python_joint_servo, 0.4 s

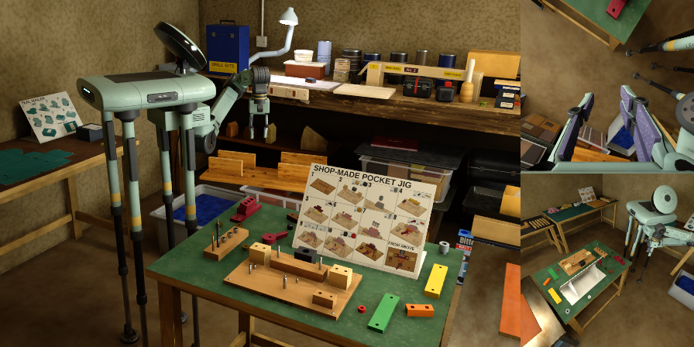R joints -34 118 47 125 41 103 12, 410 -184 1090, 0 0 -100, -87 49 0, 43. Torso joints 618. Base. Camera -690 -1868 1691, 51 78 -36, 84 -55 2
arm.servo_j([-0.598, 2.066, 0.815, 2.175, 0.720, 1.800, 0.206])
arm.gripper.move(0.043)
torso.move(0.618)
base.move(0.000, 0.000, 0.000)

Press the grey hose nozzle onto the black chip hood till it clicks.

base.move(0.035, 0.029, -0.108)
